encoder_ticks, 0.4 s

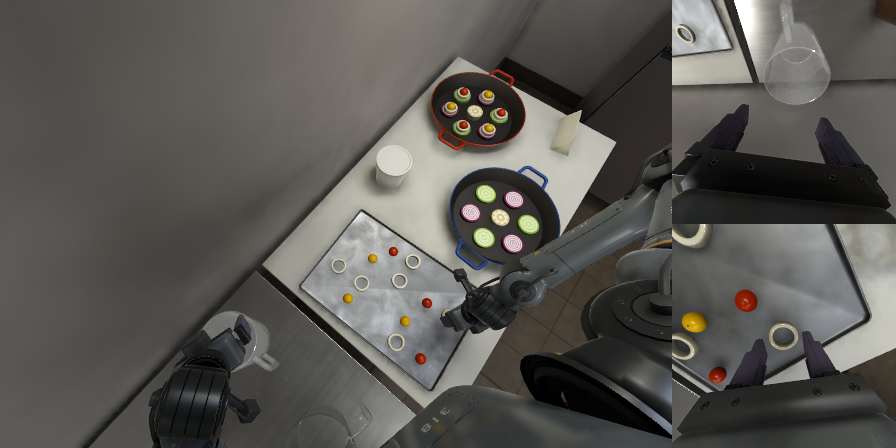R joints 36 76 -121 124 -8 -45 -68, 77 -332 1049, 0 0 -100, -15 -99 0, 51. L joints -19 -9 -7 144 -48 -106 46, 335 144 1291, 42 0 -91, 0 100 0, 94. Torso joints 786. Base. Head -35 69. Camera 206 -32 1893, 30 -21 -93, -57 -82 0
2458,2911,673,3461,1952,1534,1273,51,1832,1945,1966,3684,1499,847,2574,94,786,0,0,2048,1649,2828

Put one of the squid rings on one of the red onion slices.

2435,2863,674,3402,1981,1546,1274,47,1831,1945,1966,3684,1499,847,2574,94,786,0,0,2048,1650,2828
